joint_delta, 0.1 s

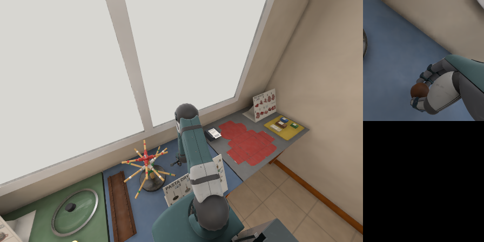R joints 15 58 126 -34 0, 461 -89 62, -11 3 -99, 96 -25 -12, 27, tips 15 25 124, 24 66 125, 6 68 124. Torso joints 768. Base. Camera 14 133 966, 65 -35 -67, -48 -88 0

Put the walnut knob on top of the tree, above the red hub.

R484395567518497485t502520494i498488497m500490497 B500500500
